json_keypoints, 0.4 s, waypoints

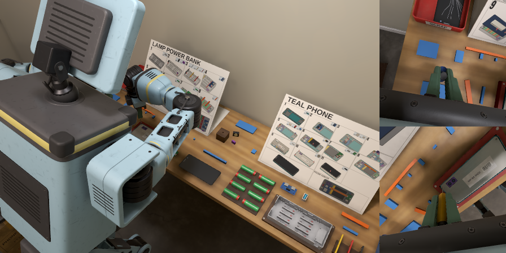R 424 118 88, -1 1 -100, -51 -86 -1, 13. L 433 318 86, 43 0 -90, 0 -100 0, 10. Base. Camera -218 -632 1075, 54 40 -75, 59 -81 -1
{"right": {"points": [424.4, 116.9, 208.0, 432.2, 132.4, 88.1, 415.2, 103.9, 87.9]}, "left": {"points": [381.5, 317.7, 194.1, 433.3, 302.9, 85.8, 433.2, 333.1, 85.9]}, "base": [0.0, 0.0, 0.000]}

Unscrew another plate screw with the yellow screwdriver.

{"right": {"points": [424.1, 116.6, 206.0, 419.4, 127.1, 86.1, 427.2, 108.6, 85.9]}, "left": {"points": [382.0, 317.7, 194.6, 433.8, 308.0, 86.3, 433.8, 328.1, 86.4]}, "base": [0.1, 0.1, 0.000]}
